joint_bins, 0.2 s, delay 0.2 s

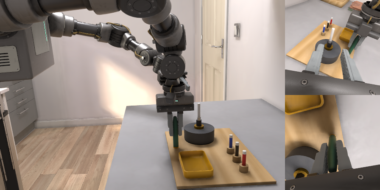R joints 96 23 -123 94 -59 4 -100, 538 -212 64, 0 0 -100, -99 16 0, 16. L joints 79 22 -111 78 5 23 -104, 616 -45 161, 12 -94 -31, -99 -13 0, 33. Torso joints 759. Camera 337 -921 378, 14 96 -25, 99 -16 -6

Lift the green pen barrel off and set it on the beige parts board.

128 128 128 128 128 128 128 79 128 128 128 128 128 128 128 78 128
